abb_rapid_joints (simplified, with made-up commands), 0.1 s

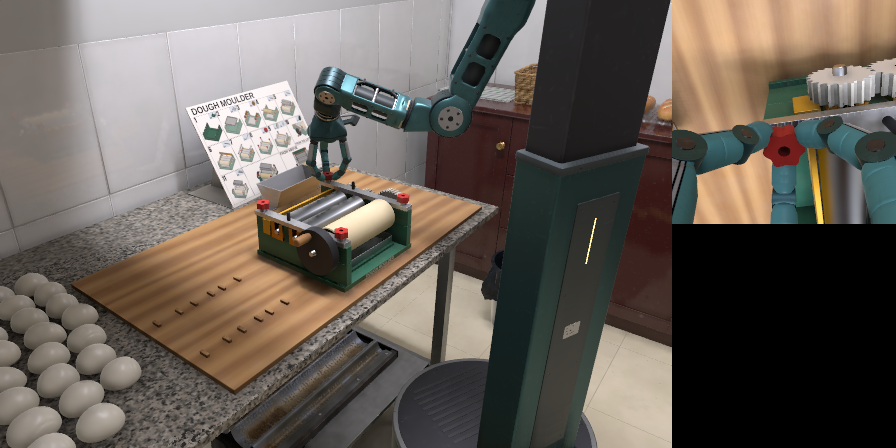R joints -55 15 94 -37 -94 -116, 367 292 146, -1 0 -100, -96 29 1, 20, tips 0 -18 151, 15 9 151, -16 9 151. Torso joints 758. Base. Camera -781 876 644, 79 -42 -44, -47 -88 -1
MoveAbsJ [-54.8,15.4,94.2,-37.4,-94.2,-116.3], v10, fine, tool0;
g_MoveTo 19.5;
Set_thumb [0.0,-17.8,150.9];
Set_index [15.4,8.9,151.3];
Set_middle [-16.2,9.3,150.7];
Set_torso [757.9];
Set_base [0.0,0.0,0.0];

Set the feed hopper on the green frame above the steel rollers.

MoveAbsJ [-55.1,16.4,92.9,-38.9,-97.2,-111.7], v60, fine, tool0;
g_MoveTo 5.1;
Set_thumb [0.0,6.2,136.9];
Set_index [-16.1,-9.1,127.4];
Set_middle [13.8,-7.6,128.8];
Set_base [0.3,0.0,0.0];
